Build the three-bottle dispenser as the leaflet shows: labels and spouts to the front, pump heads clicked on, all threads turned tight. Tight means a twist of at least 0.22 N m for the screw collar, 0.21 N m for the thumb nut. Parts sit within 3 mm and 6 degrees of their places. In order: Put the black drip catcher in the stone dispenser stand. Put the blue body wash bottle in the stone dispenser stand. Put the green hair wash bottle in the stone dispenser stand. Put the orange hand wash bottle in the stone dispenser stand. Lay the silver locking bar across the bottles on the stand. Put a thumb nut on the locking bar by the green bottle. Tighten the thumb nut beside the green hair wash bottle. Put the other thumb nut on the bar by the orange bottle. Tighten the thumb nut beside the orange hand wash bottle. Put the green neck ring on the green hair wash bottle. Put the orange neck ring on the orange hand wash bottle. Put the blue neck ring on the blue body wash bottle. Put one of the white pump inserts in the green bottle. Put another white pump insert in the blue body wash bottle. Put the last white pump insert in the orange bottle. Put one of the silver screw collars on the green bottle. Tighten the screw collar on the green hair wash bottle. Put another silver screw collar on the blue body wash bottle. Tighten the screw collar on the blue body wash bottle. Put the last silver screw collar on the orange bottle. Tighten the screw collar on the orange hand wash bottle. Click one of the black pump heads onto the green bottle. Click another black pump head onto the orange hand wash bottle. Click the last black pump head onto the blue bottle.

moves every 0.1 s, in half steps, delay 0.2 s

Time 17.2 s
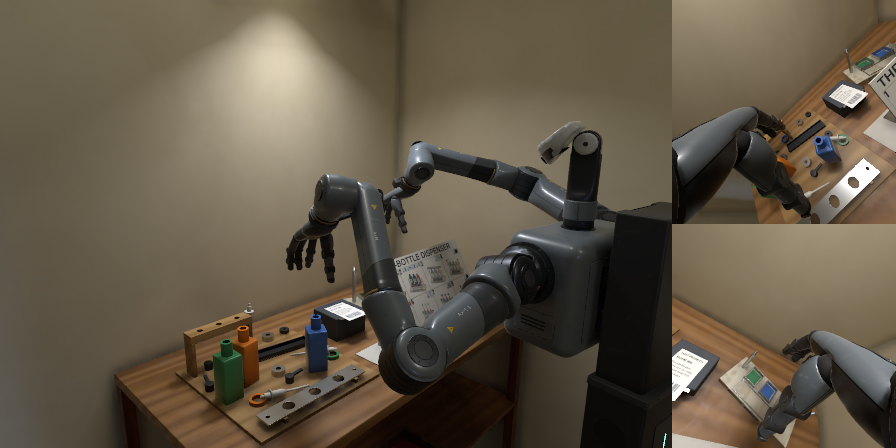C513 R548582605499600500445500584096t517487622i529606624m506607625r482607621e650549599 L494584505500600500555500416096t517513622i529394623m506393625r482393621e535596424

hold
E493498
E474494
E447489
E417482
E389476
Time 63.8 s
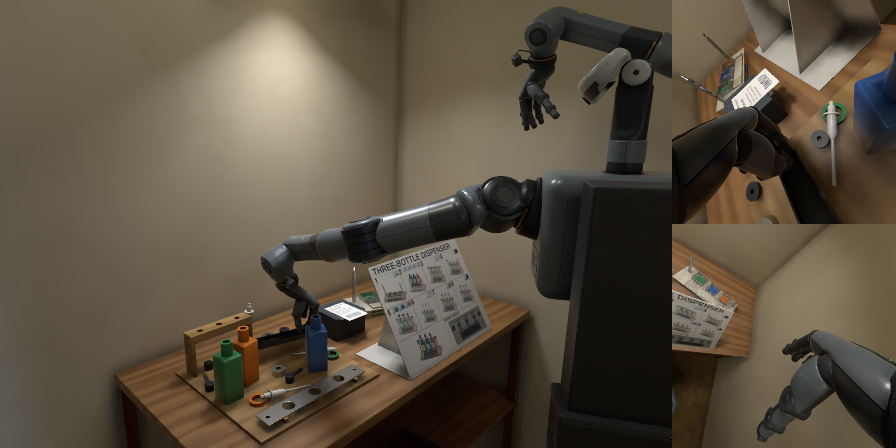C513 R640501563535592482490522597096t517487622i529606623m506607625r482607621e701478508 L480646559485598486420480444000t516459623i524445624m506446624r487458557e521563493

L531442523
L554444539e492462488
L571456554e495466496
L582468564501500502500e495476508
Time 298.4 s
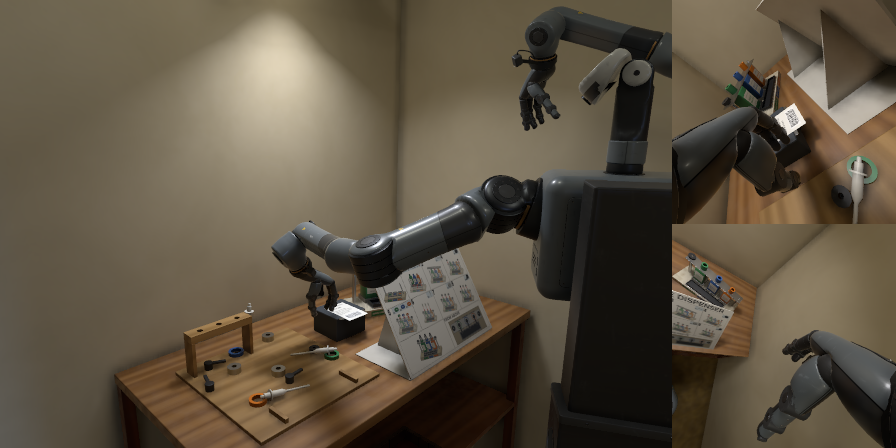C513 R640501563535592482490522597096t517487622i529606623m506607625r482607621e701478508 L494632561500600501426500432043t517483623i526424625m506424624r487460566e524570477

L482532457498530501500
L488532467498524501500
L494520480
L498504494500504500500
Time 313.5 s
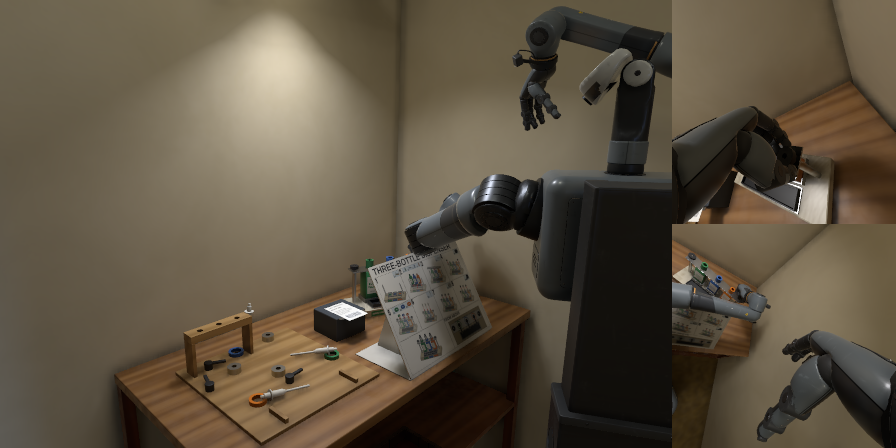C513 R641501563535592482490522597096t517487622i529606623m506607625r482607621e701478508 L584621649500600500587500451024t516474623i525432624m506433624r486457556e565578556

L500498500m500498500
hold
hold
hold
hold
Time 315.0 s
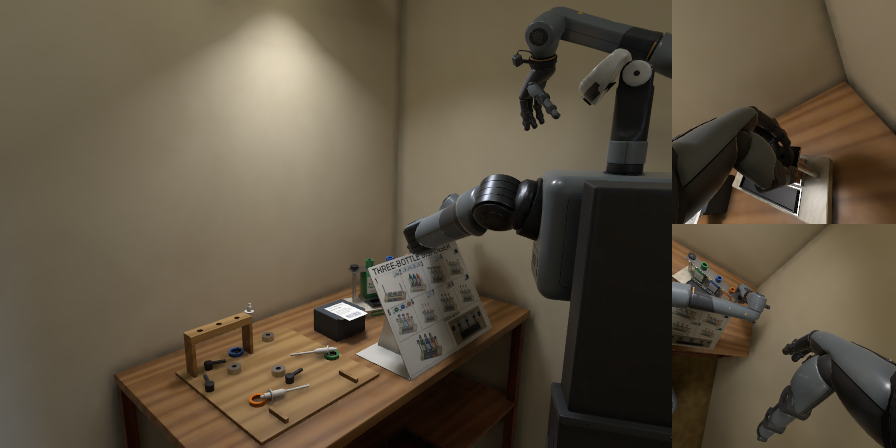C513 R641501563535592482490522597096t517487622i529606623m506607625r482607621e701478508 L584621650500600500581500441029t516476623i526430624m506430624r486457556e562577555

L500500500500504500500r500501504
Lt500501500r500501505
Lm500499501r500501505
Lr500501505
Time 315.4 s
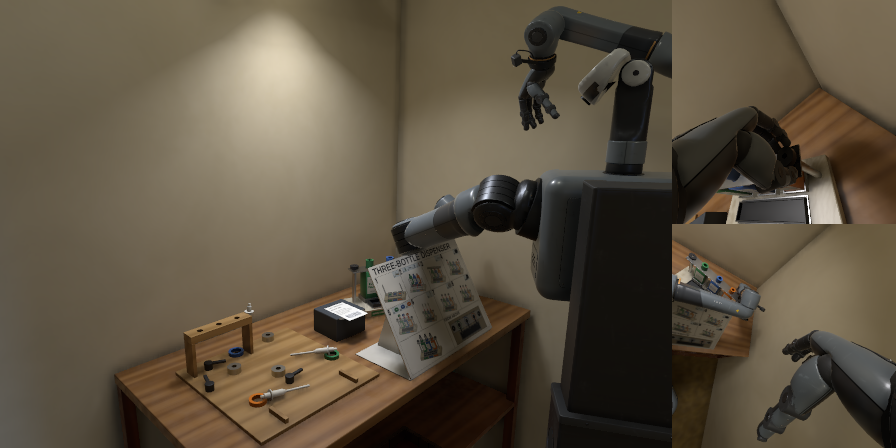C513 R640501563535592482490522597096t517487622i529606623m506607625r482607621e701478508 L584621649500600500565500424030t516476623i526430624m506430624r487458559e555576551

Lt501501500i500499500
L500500500499498498500r500501502
Lr500500501
Lr500500501
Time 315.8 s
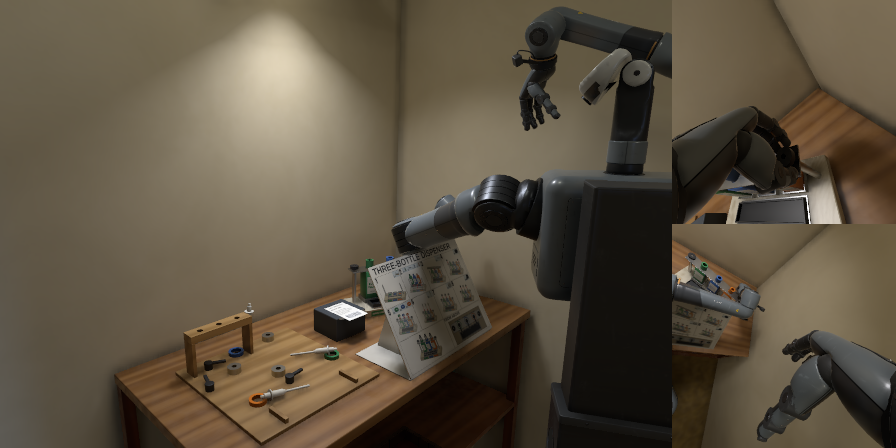C513 R640501563535592482490522597096t517487622i529606623m506607625r482607621e701478508 L584621650500600500565500424031t516477623i526429624m506429625r487459565e555576551

L500498500
hold
hold
hold
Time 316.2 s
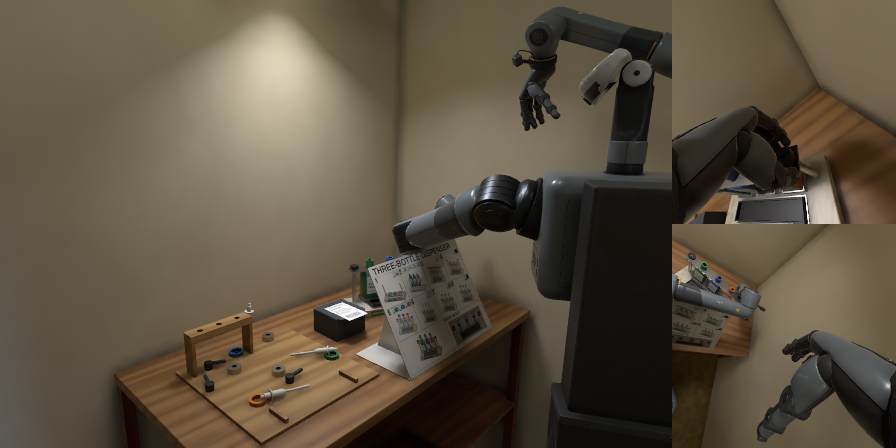C513 R641501563535592482490522597096t517487622i529606623m506607625r482607621e701478508 L584621650500600500566500425032t517477623i526429624m506429625r487460567e556576552

hold
hold
R500498500
R500490500e501490502 Le499492498
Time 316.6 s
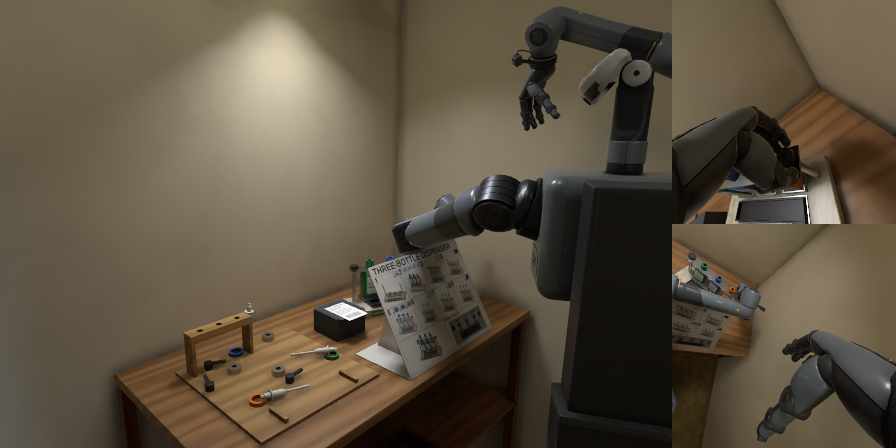C513 R640501563535592482490522597096t517487622i529606623m506607625r482607621e701478508 L584621650500600500566500425032t517477623i526429624m506429625r487460567e556576552

R500480500e501480502 Le501484497
R502474499e503472501 Le502480496
R501470497e500468500 L502502499500502500500e504478495
R500466500e500466500 Le505476497
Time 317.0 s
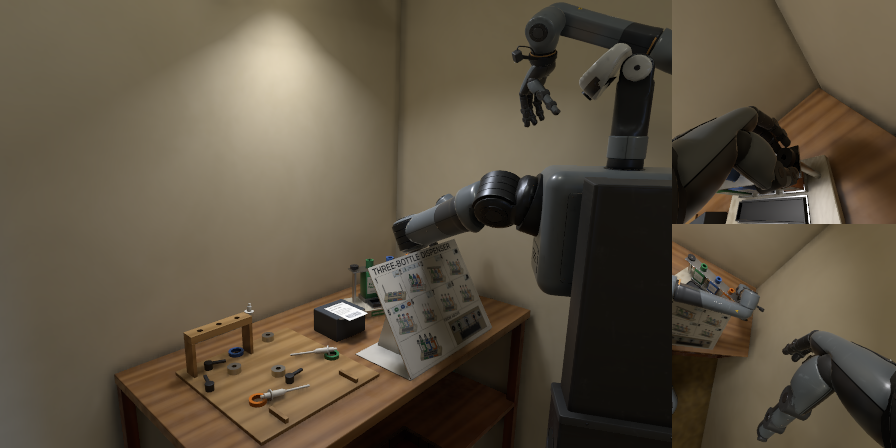C513 R640498563535592482490522597096t517487622i529606623m506607625r482607621e701476508 L584621650500600500566500425032t517477623i526429624m506429625r487460567e556575551

R500466500e500466500 L500500500e505478497
R500472500e500470500 Le505482497
R500480500e500478500 Le503486498
R500488500e500488500
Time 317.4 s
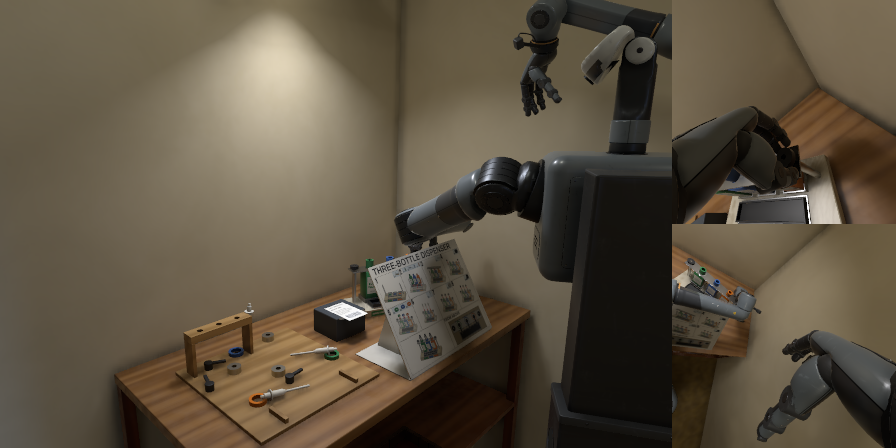C513 R641490563535592482490522597096t517487622i529606623m506607625r482607621e701469508 L584621650500600500565499424032t517477623i526429624m506429625r487460567e557570551

hold
R502498499
hold
hold
hold
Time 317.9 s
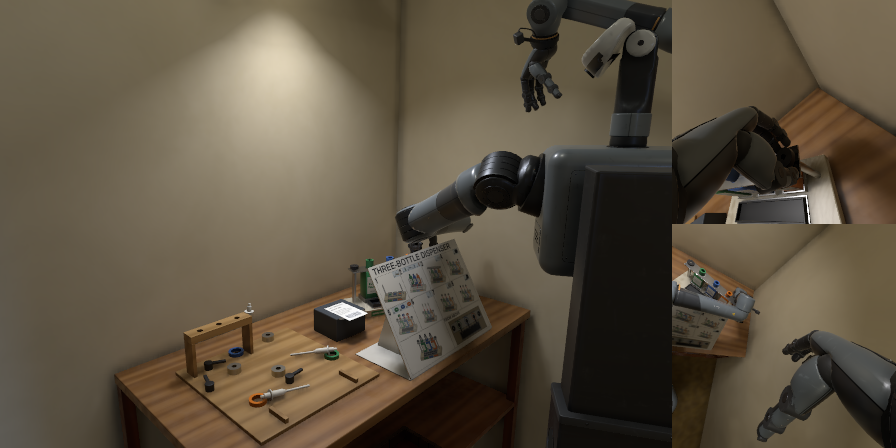C513 R641488563535592482490522597096t517487622i529606623m506607625r482607621e701466508 L584621650500600500565500424032t517477623i526429624m506429625r487460567e557568550

L500498500501498502500
hold
L502500499500494500500
L501500497500472500500
L501498497500446500500
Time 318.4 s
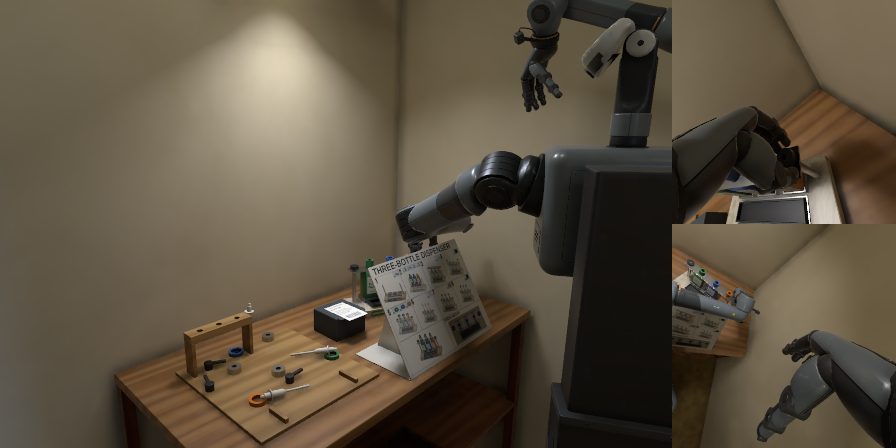C513 R641488563535592482490522597096t517487622i529606623m506607625r482607621e701466508 L584621650500600500566500425032t517477623i526429624m506429625r487460567e558568551

L502498499500434500500
L502498499500436500500
L502498499501460502500
hold
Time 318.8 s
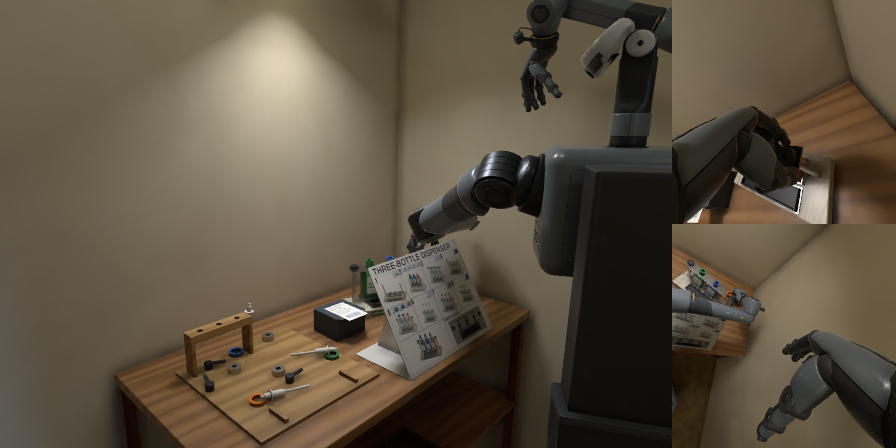C513 R641488563535592482490522597096t517487622i529606623m506607625r482607621e701466508 L584621649501600500590499456032t517477623i526429624m506429625r487460567e567569555

hold
hold
hold
hold
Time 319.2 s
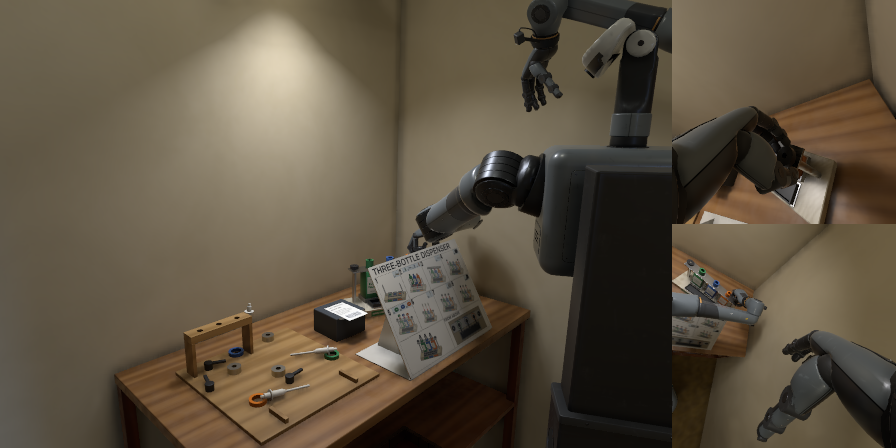C513 R641488563535592482490522597096t517487622i529606623m506607625r482607621e701466508 L584621649500600500594500467032t517477623i526429624m506429625r487460567e573569557

Lt500496501i500503501m500505500
hold
Lt500496500i500504500m500505500
Lt500495500i499507500m500506500
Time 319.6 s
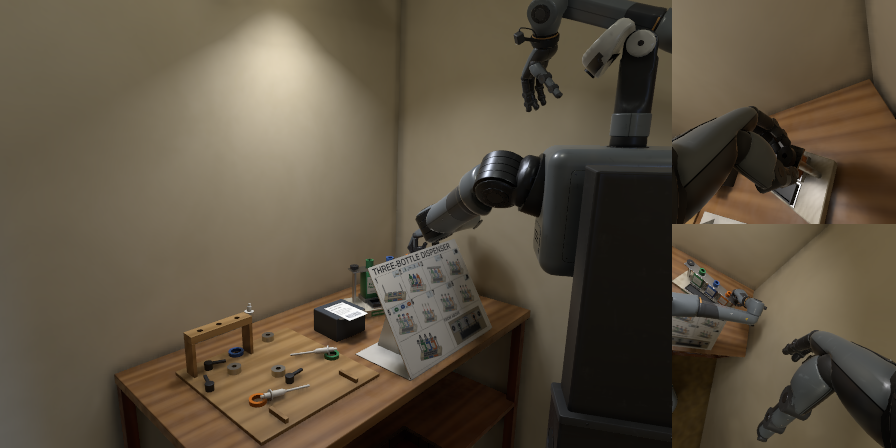C513 R641488563535592482490522597096t517487622i529606623m506607625r482607621e701466508 L584621649500600500594500467029t517476624i526430625m506431625r487460567e573569557

Lt500498500
Li500502499m500501499
Lt500491497i500504498m500503498r500500499
Lt501484495i499507497m500506497r500500497
Lt502481494i499510497m500508497
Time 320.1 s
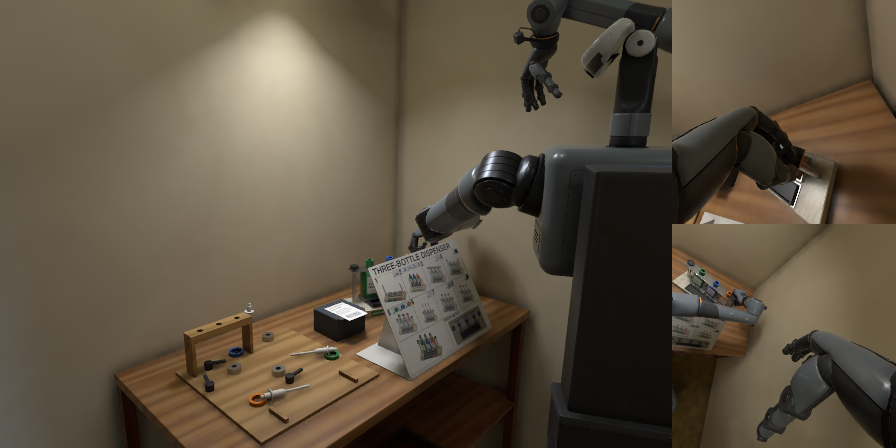C513 R640488563535592482490522597096t517487622i529606623m506607625r482607621e701466508 L583621649500600500594500467023t517474624i525433625m506436625r487460567e573569557

Lr500500497
L500498500500522500500m500509497r500500497
L498500501499562498500r500500497e431498471
L498500501499588498500r500500497
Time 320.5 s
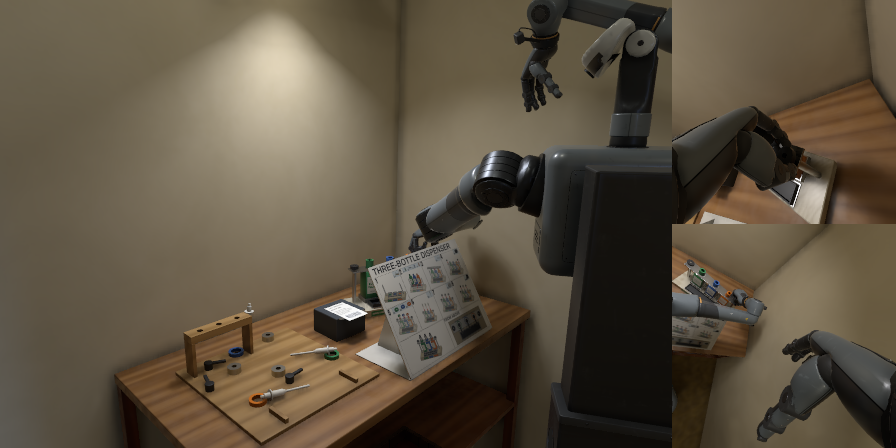C513 R641488563535592482490522597096t517487622i529606623m506607625r482607621e701466508 L584621649500600500594500467021t517472623i525433625m506436624r487460564e573569557

L498500501500598500500
L499500503500598500500m500508497r500499497e419474459
L501502502499600498500
L501502502497598499500
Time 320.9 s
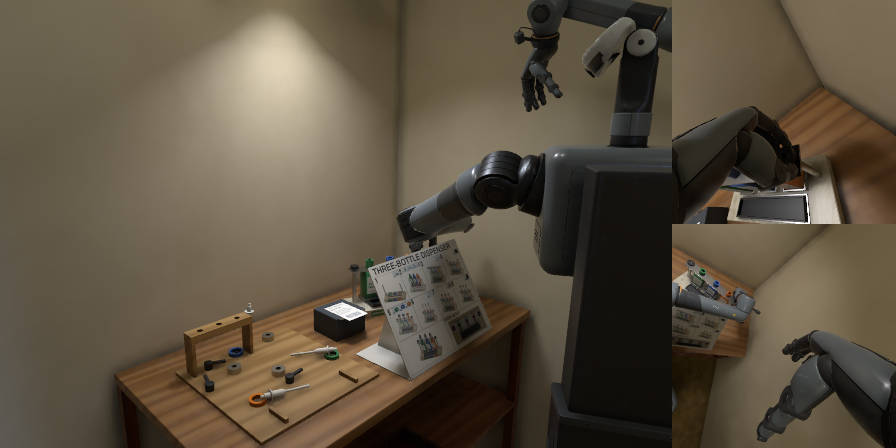C513 R640488563535592482490522597096t517487622i529606623m506607625r482607621e701466508 L584621649500600500561500421020t517472623i525434624m506437624r487460560e556568549

L501502502497596499500t501482495m500507497r500499499
L500502500499590498500
L502502499499582498500
L502502499499574498500
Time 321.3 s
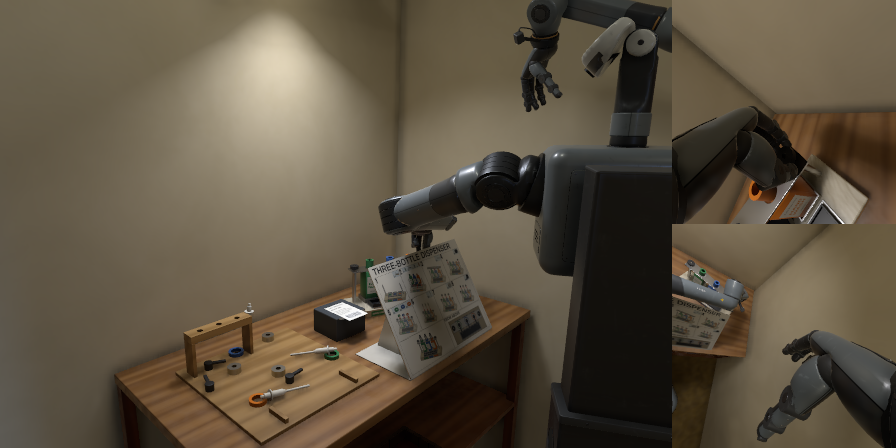C513 R640488563535592482490522597096t517487622i529606623m506607625r482607621e701466508 L584621649499600499491499400020t517472623i525434624m506437624r487458558e545560544

L501502497497570499500
L502502499497568499500
R500500500 L503502498497564499500
L504502495499552498500
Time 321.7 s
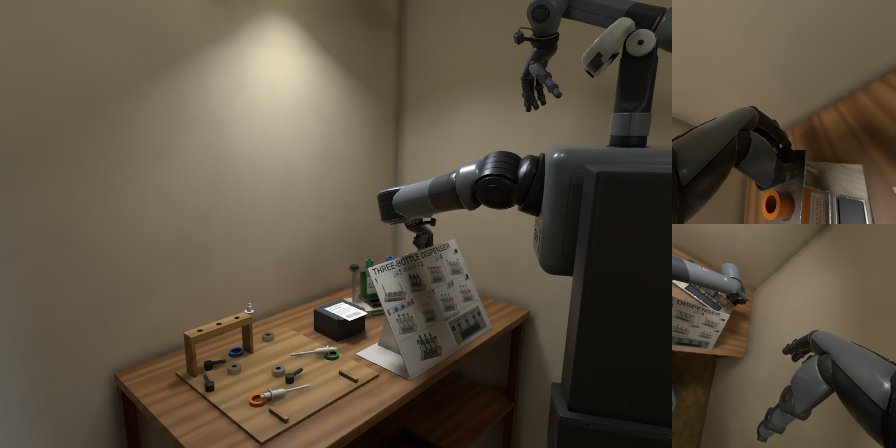C513 R641488563535592482490522597096t517487622i529606623m506607625r482607621e701466508 L584621649499600500438500422020t517472623i525434624m506436624r487458557e545555548

L502502496499528498500
hold
hold
hold
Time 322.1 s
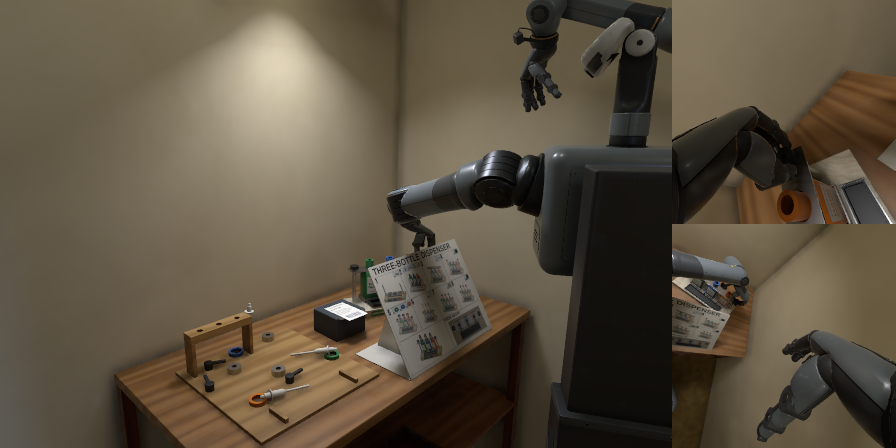C513 R640488563535592482490522597096t517487622i529606623m506607625r482607621e701466508 L584621650501600500414501449020t516472623i525434624m506436624r487458557e552555554

Lt502490498i500505499m500505499
Lt500499500i500501500m500501500
Lt500501500i500499500m500499500
L502502496499494503500t500501500i500498500m500498500
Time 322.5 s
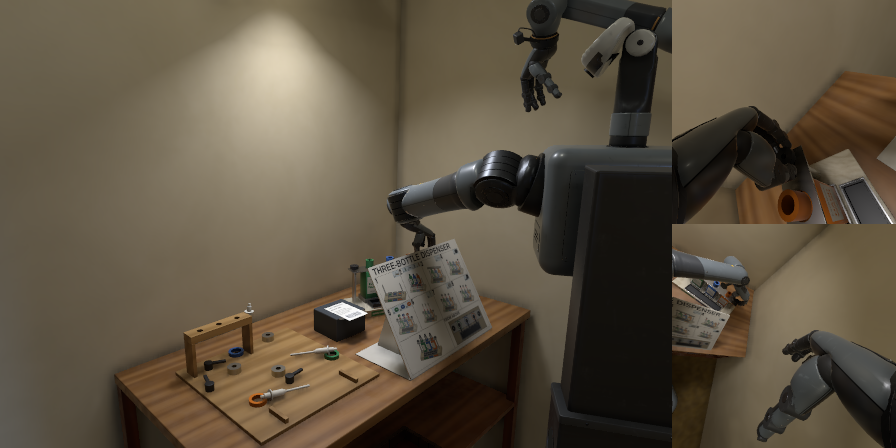C513 R640488563535592482490522597096t517487622i529606623m506607625r482607621e701466508 L584621650501600500414501449021t516473623i525434624m506436625r487458557e553555554

L502502499499472503500t501501500i500498500m500498500
L500502500501448502500t501502500i500497500m500497500
L497500499503436501500t501503500m500496500
L499498498503432501500
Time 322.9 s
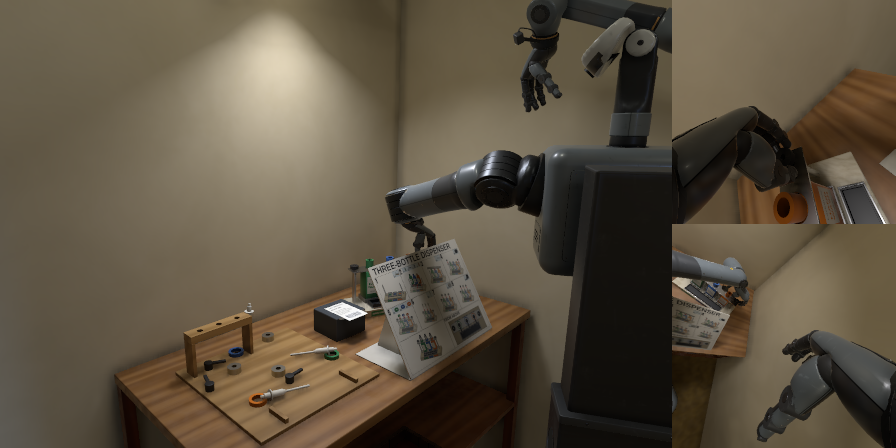C513 R641488563535592482490522597096t517487622i529606623m506607625r482607621e701466508 L584621649499600499422499437026t516475624i525432625m506434625r487458557e551555552

L503498501502428499500m500497500r500501503e481516474
L502498503502424499500i500499500r500502506
L502500503503416501500r500502506
L501498502504410502500r500501506
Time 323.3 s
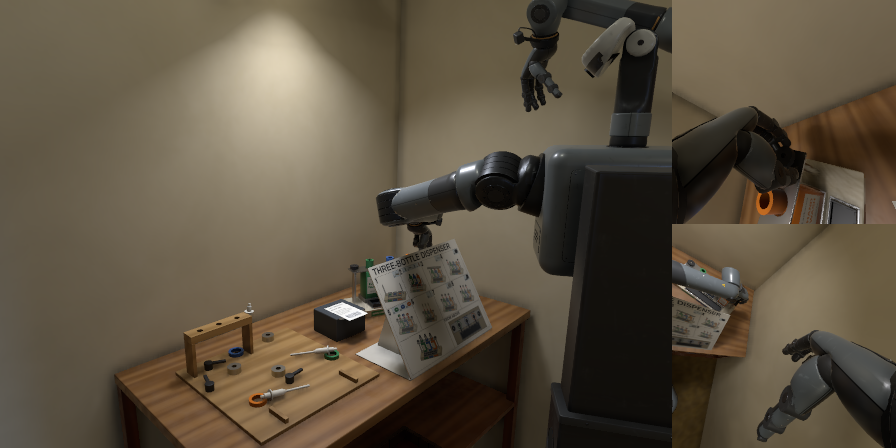C513 R640488563535592482490522597096t517487622i529606623m506607625r482607621e701466508 L584621649500600499464499407032t516478624i526430624m506430625r487459559e543556546

L502498499504404502500
L500496500503402501500
L501496502503402501500
L503498501501402502500r500500501
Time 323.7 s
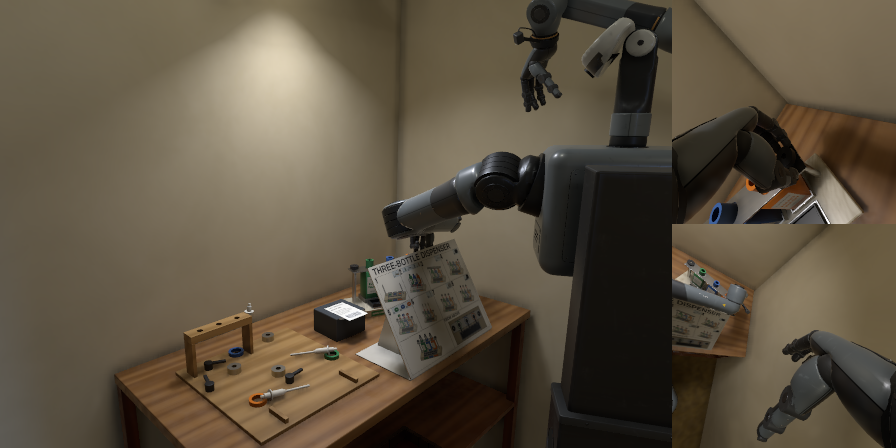C513 R640488563535592482490522597096t517487622i529606623m506607625r482607621e701466508 L584621649501600500532499405032t516478624i526429624m506429625r487460566e548564545

L503498501499400503500
L502496499499410503500
L503496498499446503500e557492530
L501498497499480503500
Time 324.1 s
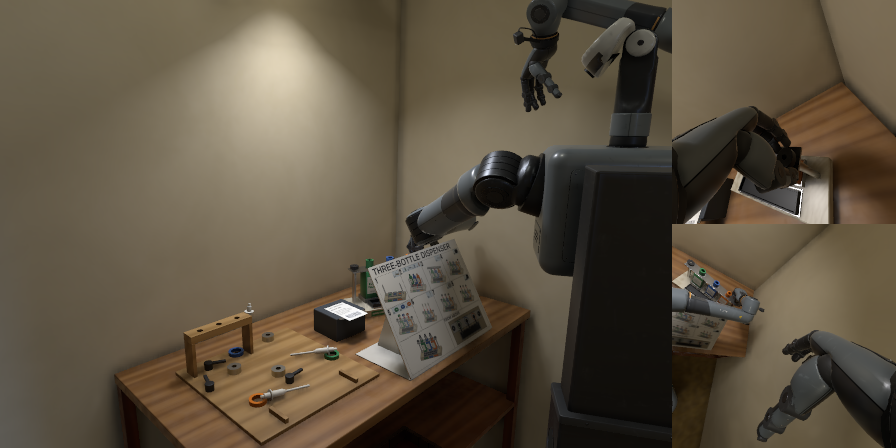C513 R640488563535592482490522597096t517487622i529606623m506607625r482607621e701466508 L584621650501600500588499452033t516478624i526429624m506429625r487460567e565570554

hold
hold
hold
hold
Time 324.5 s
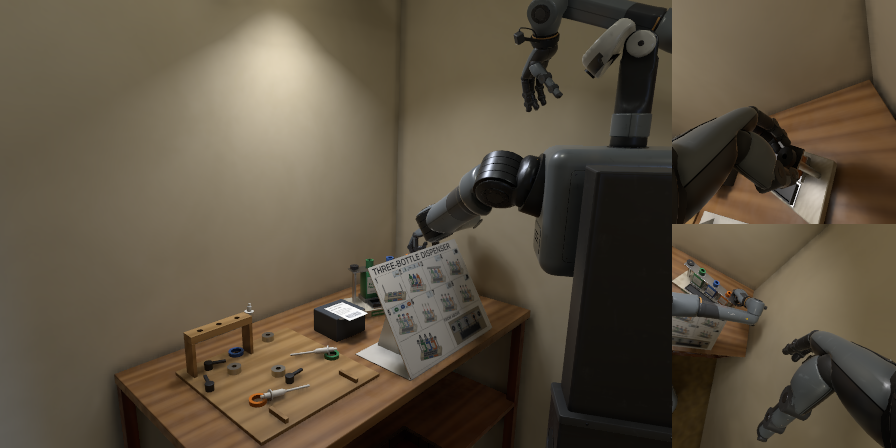C513 R640488563535592482490522597096t517487622i529606623m506607625r482607621e701466508 L584621650500600500595500467033t516478624i526429624m506429625r487460567e573569557

L503500501t501494500i500504500m500505500
hold
Lt500495500i500504500m500505500
Lt500496500i500505500m500502500
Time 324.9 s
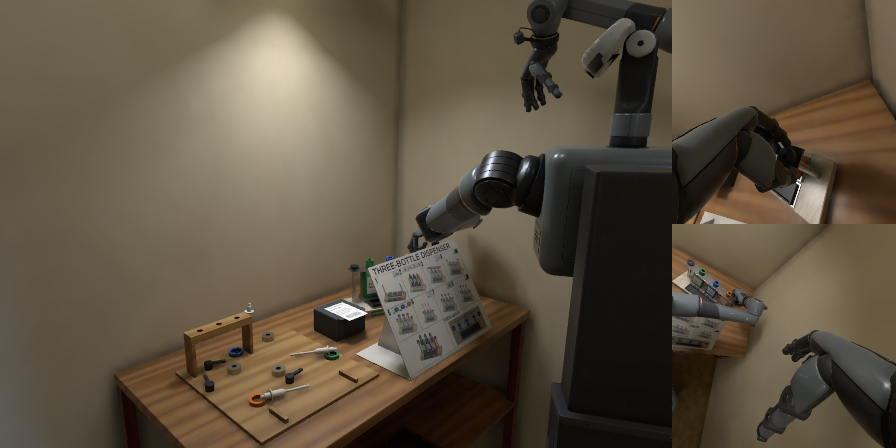C513 R641488563535592482490522597096t517487622i529606623m506607625r482607621e701466508 L584621650500600500594500467027t517475624i526431625m506432625r487460567e573569557

Lt500494499i500502500m500503499r500500499
Lt501487496i500505498m500506497r500500497
hold
Lm500505498r500500497
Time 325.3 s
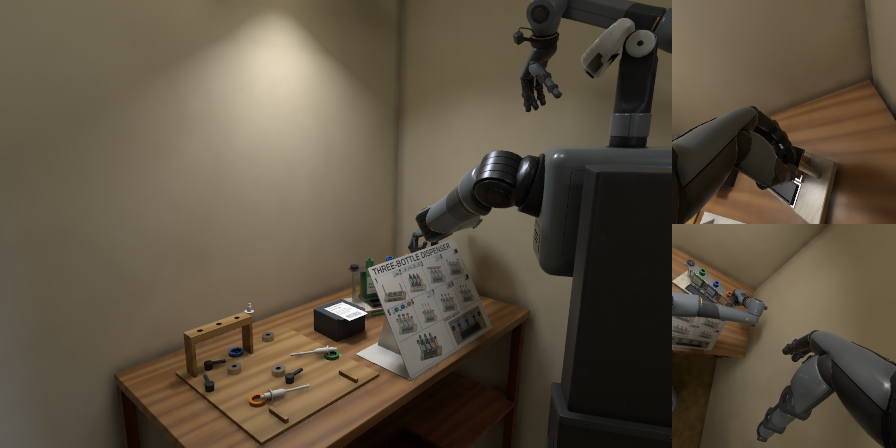C513 R640488563535592482490522597096t517487622i529606623m506607625r482607621e701466508 L584621650500600500594500467023t517473624i525433625m506434625r487460566e573569557

L498498501500522500500t501487497i499507499m500507499r500500497
L498500501500562500500m500507498r500500497
L498500501499588498500t501486497r500500497
L498502501499598498500t502483495i499507498m500508497r500500497e410484456
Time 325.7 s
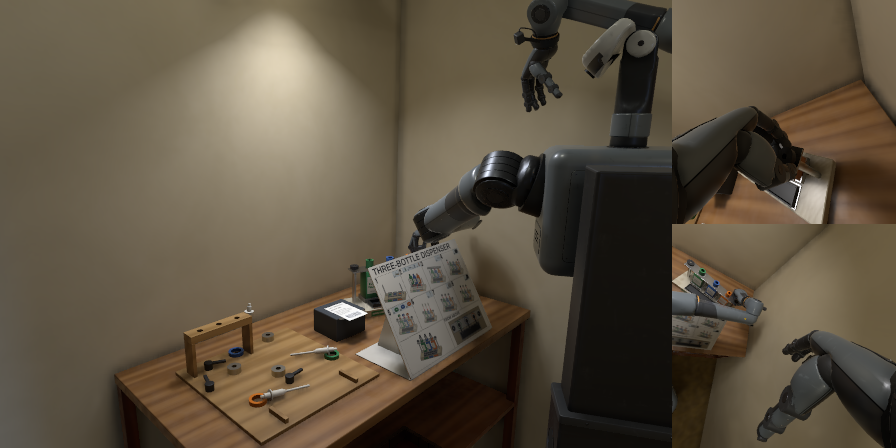C513 R641488563535592482490522597096t517487622i529606623m506607625r482607621e701466508 L584621650500600500589500455021t517472623i525434624m506434625r487460562e571569556

L498502501500600500500t502481494i499508498
L498502501500600500500r500499498
L499504503497598499500
L498504501497596499500r500499499
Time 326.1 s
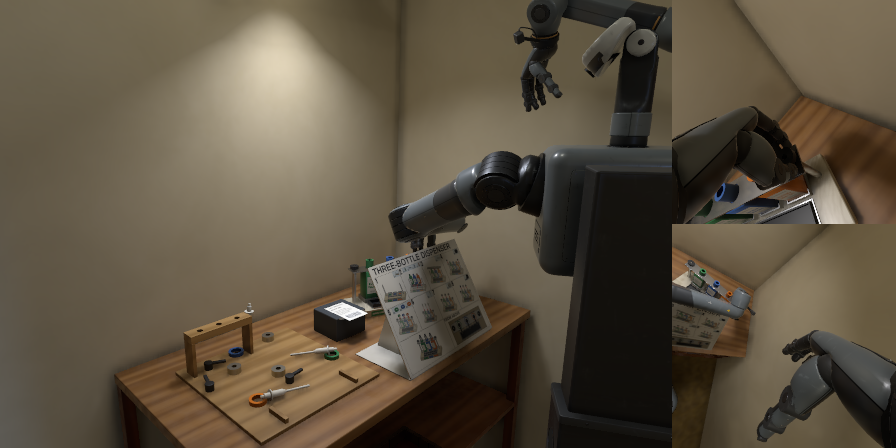C513 R640488563535592482490522597096t517487622i529606623m506607625r482607621e701466508 L584621649499600500536500407021t517472624i525435624m506435624r487460559e553567547

L500504500499592498500
L500504500499584498500r500499499
L500504500499578498500
L500504500497572499500
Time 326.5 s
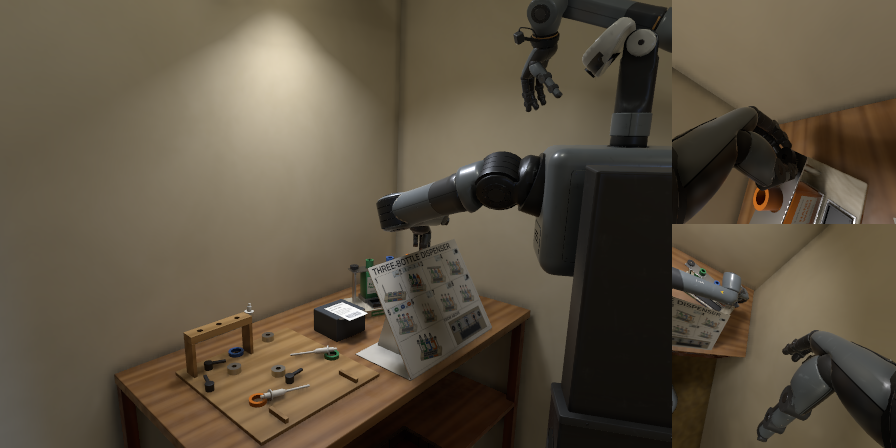C513 R640488563535592482490522597096t517487622i529606623m506607625r482607621e701466508 L584620649499600500467500405021t517472623i525435625m506435624r487459558e544559544

L500504500497568499500
L502504499497566499500
L503504498499550498500
L503502498499526498500
